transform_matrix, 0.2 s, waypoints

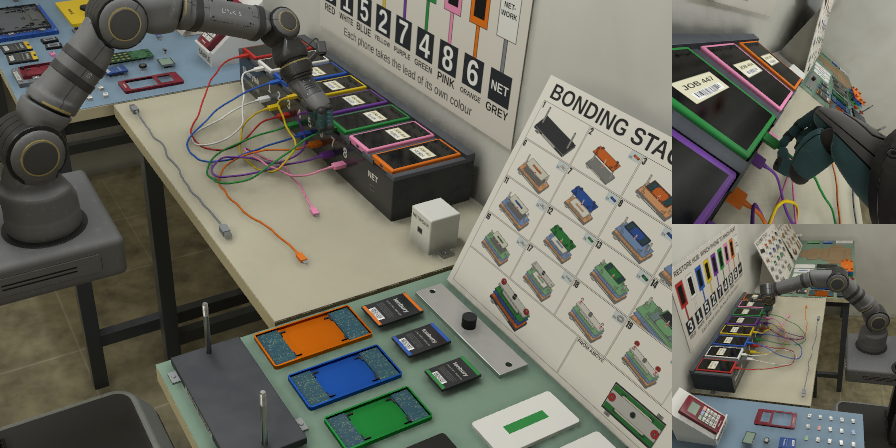R 589 -68 87, 17 0 -99, -2 -100 0, 0, tips 12 33 90, 16 45 93, 6 38 53. Base. Camera -89 -1355 802, 41 74 -54, 88 -47 2
matrix: 0.985 -0.018 0.169 0.589 -0.019 -1.000 0.000 -0.068 0.169 -0.003 -0.986 0.087; gripper: 0.000; thumb: 0.012 0.033 0.090; index: 0.016 0.045 0.093; middle: 0.006 0.038 0.053
base: 0.000 0.000 0.000

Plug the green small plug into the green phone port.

matrix: 0.985 -0.015 0.170 0.590 -0.016 -1.000 0.002 -0.068 0.170 -0.004 -0.985 0.086; thumb: 0.015 0.035 0.087; index: 0.016 0.044 0.088; middle: 0.006 0.036 0.057
